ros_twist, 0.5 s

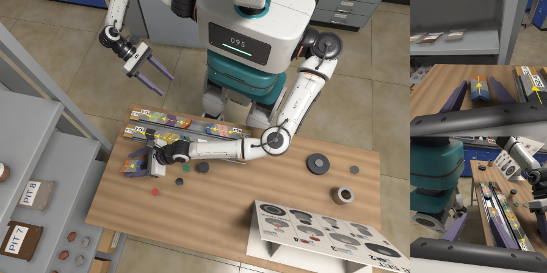R 253 -239 130, -1 77 -64, 100 1 0, 68. L 577 -210 34, 38 -71 -60, -88 -47 0, 68. Base. Camera 710 199 1032, -34 -20 -92, -47 88 -2

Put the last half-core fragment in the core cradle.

right_twist: {linear: {x: 0.000, y: 0.000, z: 0.000}, angular: {x: 0.00, y: 0.00, z: 0.00}}
right_gripper: {position: 0.068}
left_twist: {linear: {x: 0.001, y: -0.001, z: -0.002}, angular: {x: 0.00, y: 0.00, z: 0.00}}
left_gripper: {position: 0.035}
cmd_vel: {linear: {x: 0.000, y: 0.000}, angular: {z: 0.000}}
